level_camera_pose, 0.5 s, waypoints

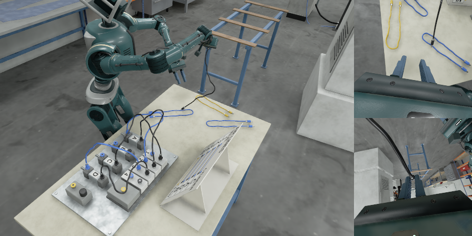R 217 653 1348, 27 67 69, -93 0 36, 11. L 90 923 1403, 40 75 -53, -79 -1 -61, 35. Base. Camera 1038, 4 66 75, 100 -6 0
R554663587527567569407500536011 L523731601540575447421499439035 B500500500

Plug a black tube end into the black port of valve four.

R554663587527567569407500536000 L521731593531585458421499439035
